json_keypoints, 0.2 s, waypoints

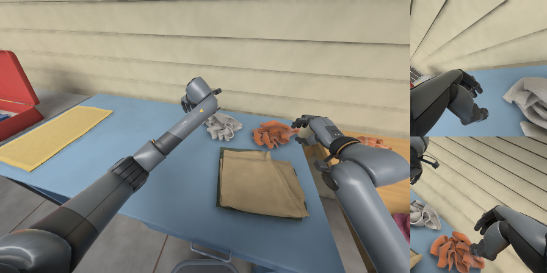R 510 -340 993, 66 5 -75, 75 5 66, 31, tips 17 23 124, 26 70 124, 6 70 125, -15 70 121. L 725 56 942, 18 -3 -98, -85 -51 -14, 36, tips 17 -21 123, 26 -73 124, 6 -73 125, -15 -73 121. Base. Head 0 43. Camera 133 1 1322, 73 0 -68, 0 -100 0
{"right": {"points": [431.4, -346.3, 1082.6, 491.5, -341.3, 975.8, 529.4, -338.6, 1009.3], "thumb": [16.7, 23.0, 123.5], "index": [25.6, 69.9, 124.4], "middle": [5.6, 70.3, 124.5], "ring": [-14.6, 69.7, 121.3]}, "left": {"points": [703.2, 60.2, 1060.0, 701.1, 42.2, 938.1, 748.5, 70.4, 945.9], "thumb": [16.8, -20.5, 123.5], "index": [25.9, -72.7, 124.4], "middle": [5.6, -72.9, 124.6], "ring": [-14.9, -73.1, 120.7]}, "base": [0.0, 0.0, 0.000], "head": [0.000, 0.750]}

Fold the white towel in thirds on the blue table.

{"right": {"points": [425.8, -353.2, 1081.8, 487.0, -349.3, 975.6, 524.5, -347.3, 1009.3], "thumb": [16.8, 23.1, 123.5], "index": [25.4, 70.5, 124.4], "ring": [-15.0, 69.6, 121.1]}, "left": {"points": [702.3, 66.9, 1059.8, 700.4, 48.9, 938.0, 747.5, 77.5, 945.7], "thumb": [16.9, -21.0, 123.5], "index": [25.6, -72.3, 124.3], "middle": [5.6, -72.4, 124.5], "ring": [-14.7, -72.7, 120.6]}, "base": [0.0, 0.0, -0.023]}
